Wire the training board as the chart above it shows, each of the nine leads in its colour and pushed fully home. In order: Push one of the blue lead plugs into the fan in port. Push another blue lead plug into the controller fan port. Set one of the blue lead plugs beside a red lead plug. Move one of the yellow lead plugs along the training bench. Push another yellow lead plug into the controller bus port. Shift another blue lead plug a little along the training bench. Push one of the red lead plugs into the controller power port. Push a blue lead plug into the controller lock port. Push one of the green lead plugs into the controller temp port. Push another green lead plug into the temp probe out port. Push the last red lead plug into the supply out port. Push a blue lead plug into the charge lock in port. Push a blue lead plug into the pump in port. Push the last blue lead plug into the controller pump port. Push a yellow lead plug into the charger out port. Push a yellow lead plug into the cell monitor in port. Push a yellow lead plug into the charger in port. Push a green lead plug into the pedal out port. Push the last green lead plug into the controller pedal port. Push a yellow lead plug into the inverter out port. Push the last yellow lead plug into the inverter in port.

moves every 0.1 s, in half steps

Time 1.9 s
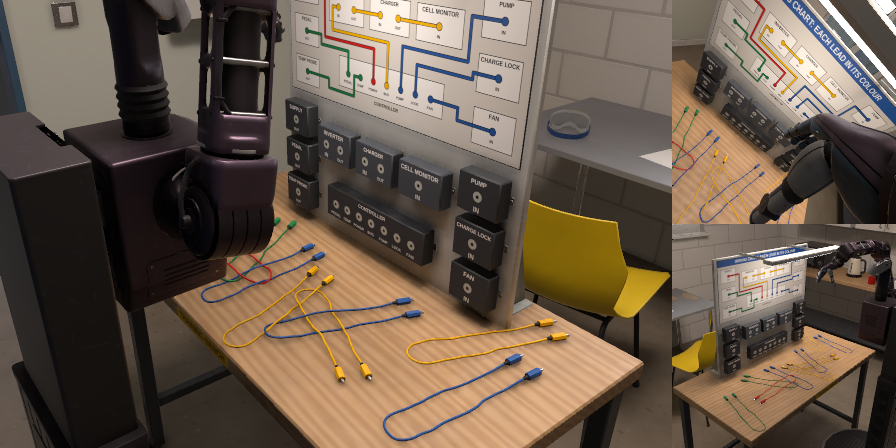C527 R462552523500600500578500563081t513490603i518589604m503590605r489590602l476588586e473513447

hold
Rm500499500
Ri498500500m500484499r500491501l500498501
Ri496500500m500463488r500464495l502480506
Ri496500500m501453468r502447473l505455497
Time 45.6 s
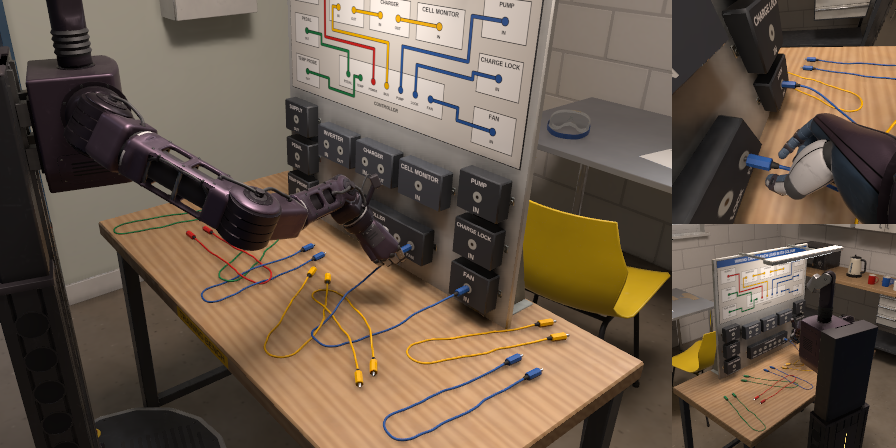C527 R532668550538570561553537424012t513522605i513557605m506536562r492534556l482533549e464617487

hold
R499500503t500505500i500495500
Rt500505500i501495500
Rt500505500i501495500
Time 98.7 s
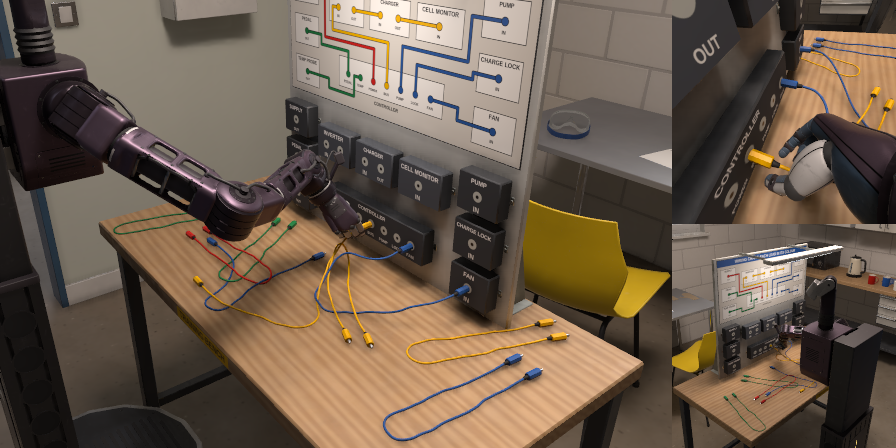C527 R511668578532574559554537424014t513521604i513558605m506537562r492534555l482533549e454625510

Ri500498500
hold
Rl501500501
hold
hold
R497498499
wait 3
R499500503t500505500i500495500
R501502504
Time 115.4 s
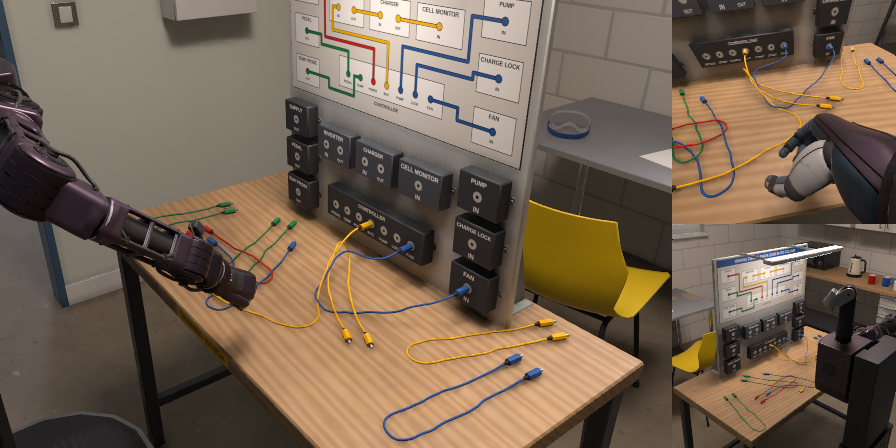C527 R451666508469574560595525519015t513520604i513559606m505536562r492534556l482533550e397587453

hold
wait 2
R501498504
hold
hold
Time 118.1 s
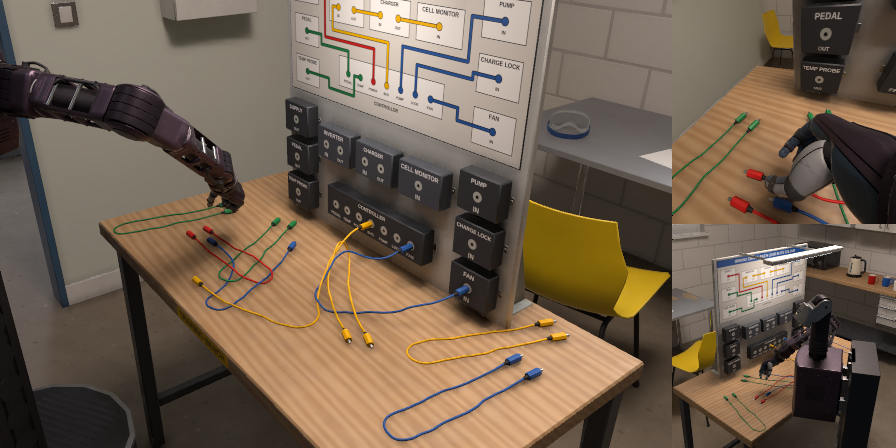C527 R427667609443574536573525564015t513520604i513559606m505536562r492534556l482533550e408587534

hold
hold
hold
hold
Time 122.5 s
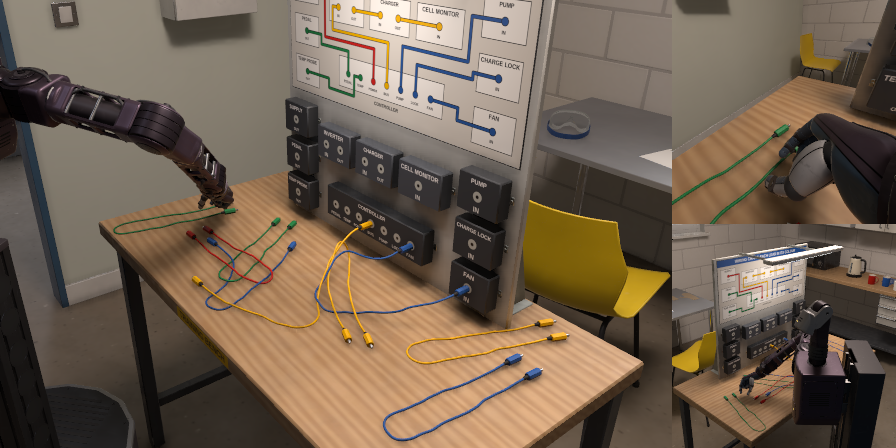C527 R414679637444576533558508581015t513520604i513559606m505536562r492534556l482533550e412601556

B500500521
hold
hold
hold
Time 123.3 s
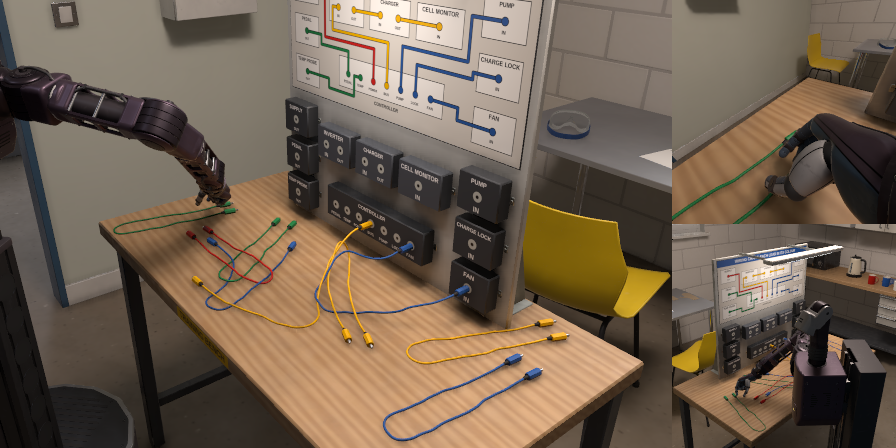C527 R412679640443576531556508582015t513520604i513559606m505536562r492534556l482533550e412601559

R533494418496518501500e465508421
R540494406497522503500e457510415
R544496400499522503500e448516414
R543498403498522501500e443524419
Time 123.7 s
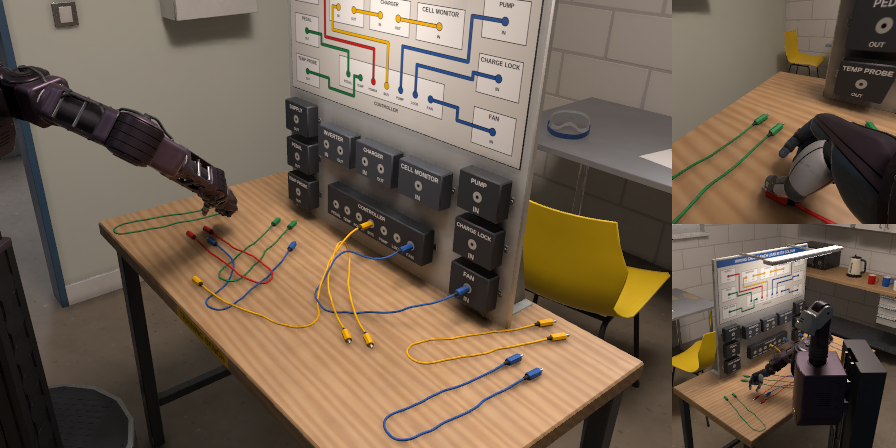C527 R421678620448576538568510573015t513520604i513559606m505536562r492534556l482533550e404603542

R534504420501518497500e447532437
R523512440503514497500e454534454
R509510470e474526479
R503506491
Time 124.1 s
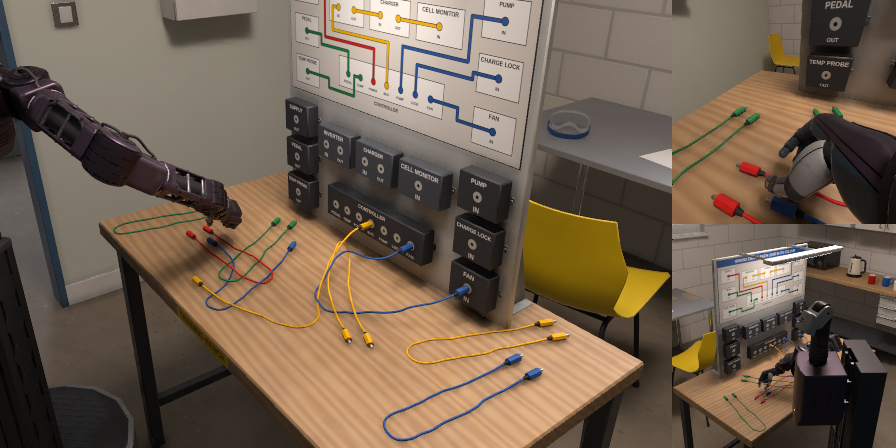C527 R426680610452576543574508567015t513520604i513559606m505536562r492534556l482533550e395608532

hold
R499500503499500498500
hold
hold
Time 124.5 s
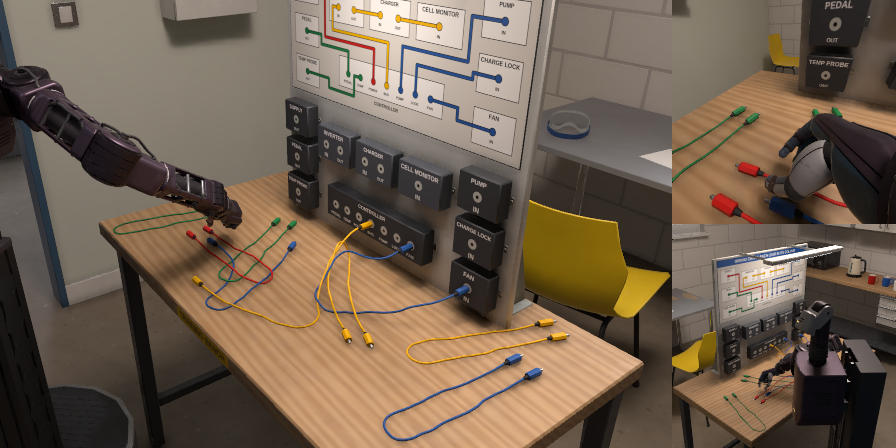C527 R426680610452576543574508567015t513520604i513559606m505536562r492534556l482533550e395608532

R486506515503500497500
R473516529505500494500
R468526537506500494500
R467532535506500494500e482548508
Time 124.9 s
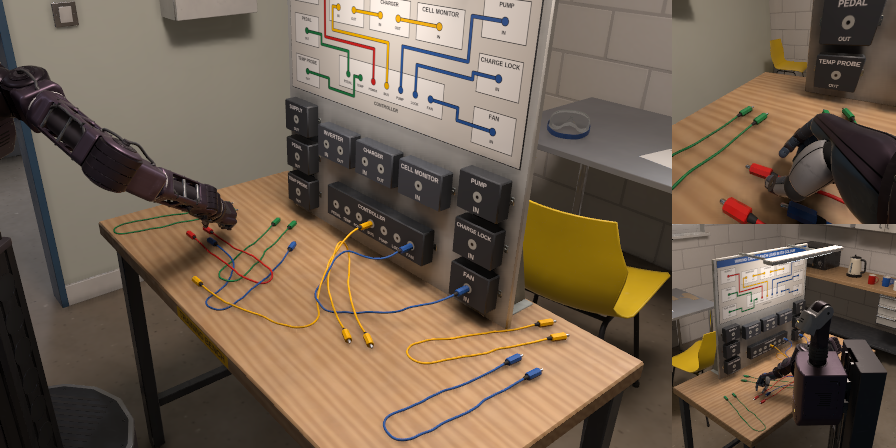C527 R421684615455576546574503567015t513520604i513559606m505536562r492534556l482533550e394612533

R472534530506500494500e461572504
R479534521e451580503
R489528512e463562503
R495514506e482532503
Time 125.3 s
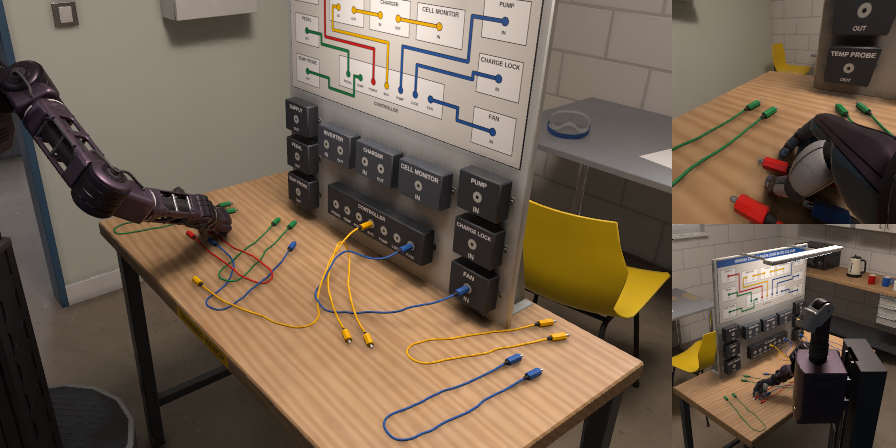C527 R418690619456576548574500567015t513520604i513559606m505536562r492534556l482533550e387625534

Re496508501
hold
hold
Rt500505500i500494500
hold
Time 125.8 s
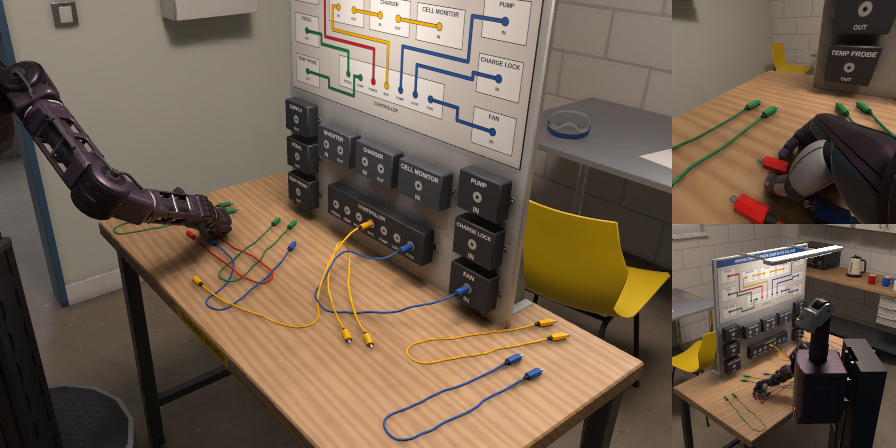C527 R418690619456576548574500567011t513522604i513556606m505536562r492534556l482533550e386626534

Ri501493500
Rt500504500i501493500
Rt500504500i501493500
Rt499504500i500493500
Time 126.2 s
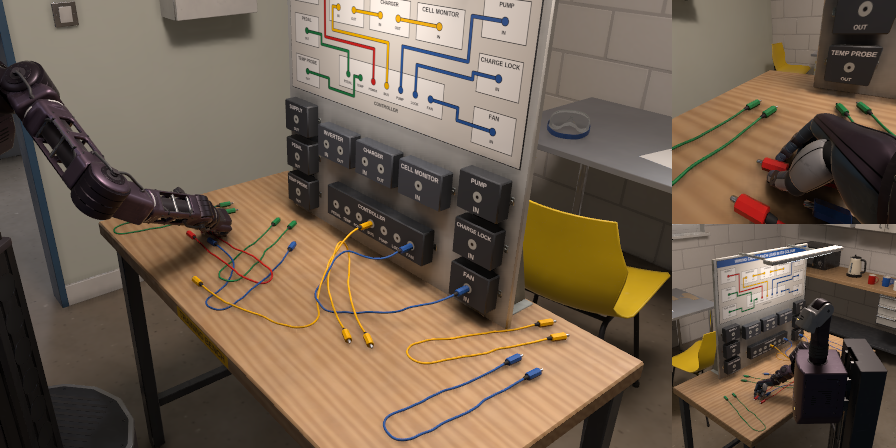C527 R418690619456576548574500567005t513526605i513550606m505537562r492534556l482533550e386626534

Rt500505499i501493498
Rt501514495i503485493m500500498r500500498l500500498
Rt502522491i504478489m500500497
Rt503524489i504478488r500500497
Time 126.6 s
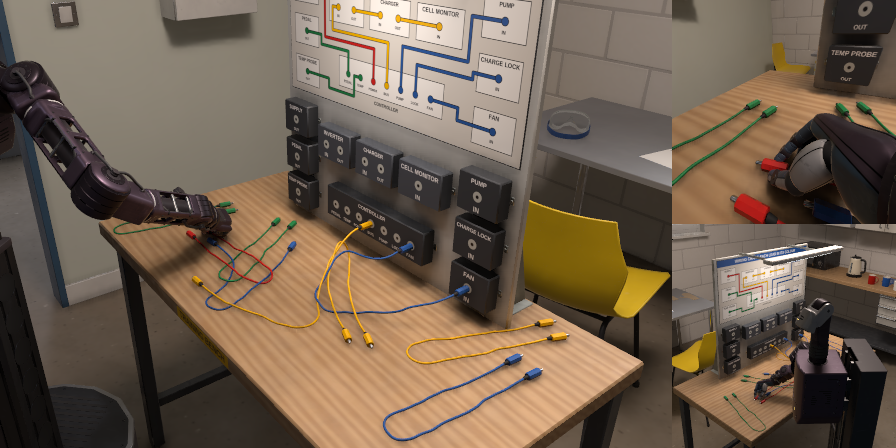C527 R418690619456576548574500567003t513527604i515547606m505537560r492534554l482533548e386626534

Rt502520492i502481491m500500497l501500498
Rt501512496i501488495r500500498
R499498503t501509497i501490496m500500497r500500498l501500498
R499494503499502498500t502510497r500500498l500500498
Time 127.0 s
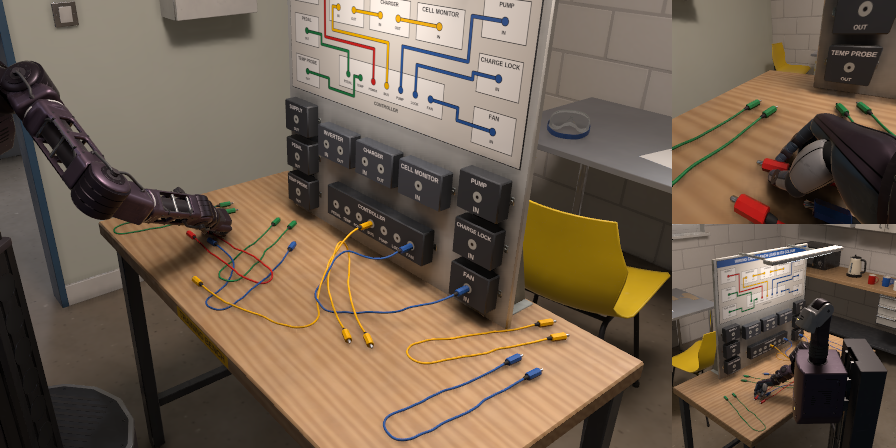C527 R418690619457576548574500567003t513527604i513548605m505537557r492534551l483533546e386626534

R499490503m500500497r500500498
R498486501r500500498l500500498
R498478501
R498468501499500503500m500501498r500501498l500501499
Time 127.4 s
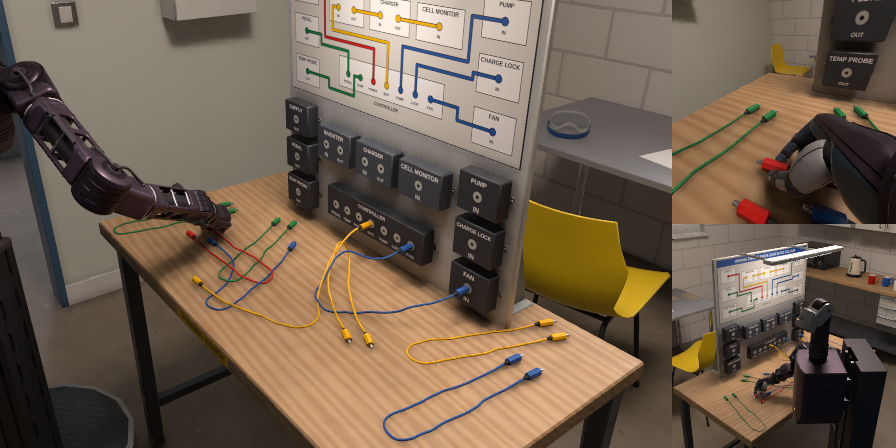C527 R418686619457577548575500567004t513526604i513548605m505537555r492534549l482533544e387623533

R501448502494500506500
R503428503490500514500
R501416504484498517500t501512497i502489496r499501499l500501499
R498420507481498521500t501514496i502486495
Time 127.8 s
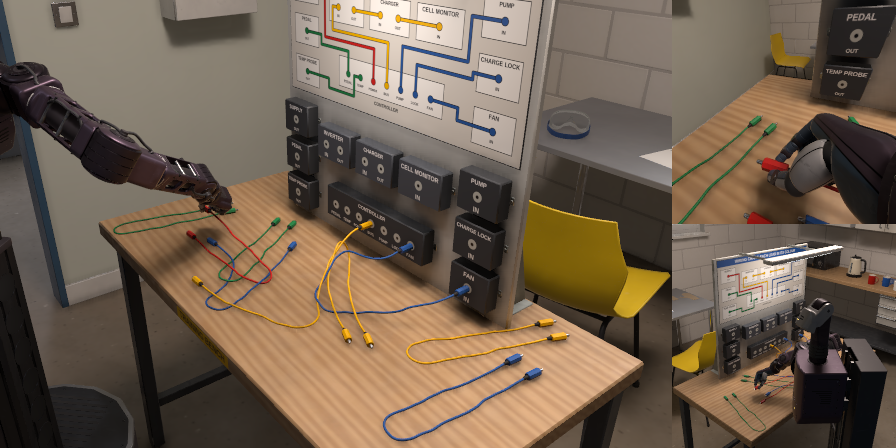C527 R419672618450576541574512566004t513526604i513548605m505538553r492535548l482534543e395607532

R496440508484500517500t502517494i503484493
R497470505t502519493i503482492r500501499l500501500
Rt503521492i504480491
R498498501t502513496i501486495m500500499
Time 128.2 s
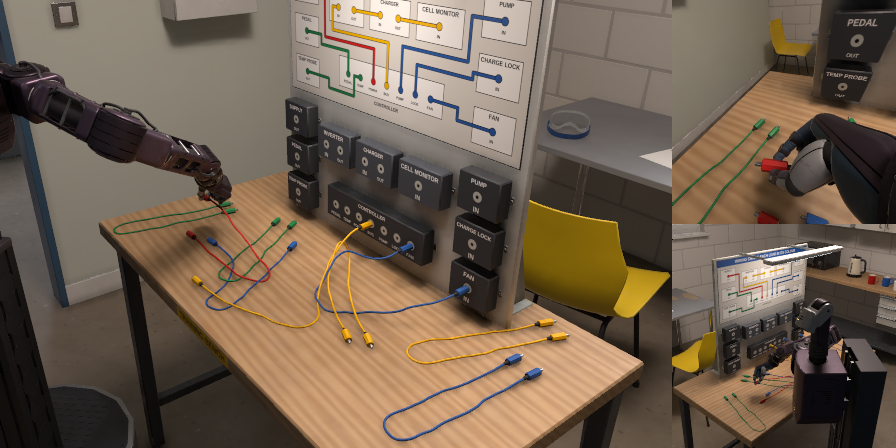C527 R418667619446575538573520565003t512527604i515548606m505538553r491536547l482535543e398598534

Rt503509497i499490496
hold
B500500496
Ri500490496 B500500484
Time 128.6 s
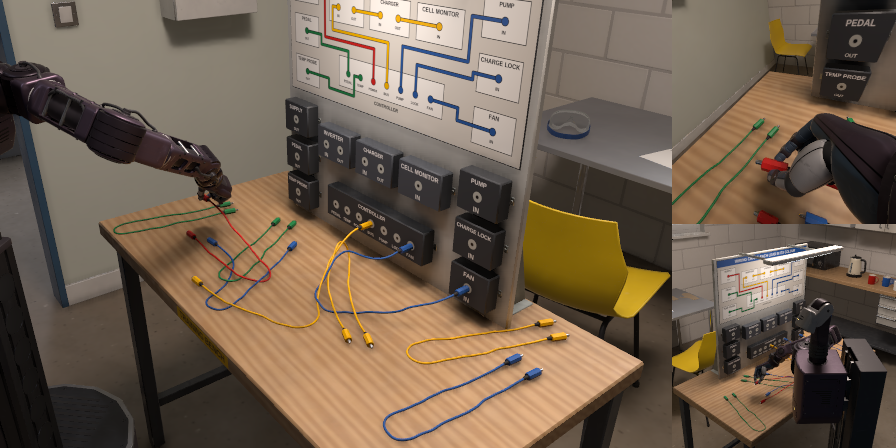C527 R419667618446575538574520565004t513526604i515548606m505538552r491536547l482535543e398598534

B500500466
B500500450
B500500441
B500500441
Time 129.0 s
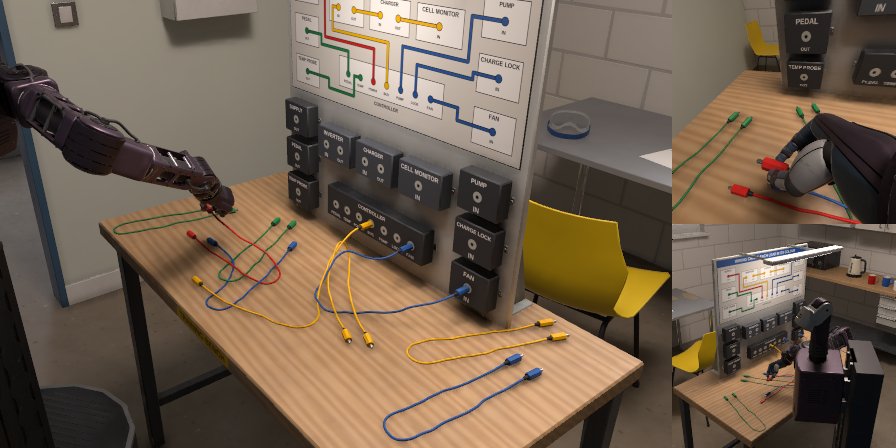C527 R424667599453575546582520553004t514527604i513548605m505538552r491536547l482535543e392598521

B500500447
B500500460
B500500478
hold
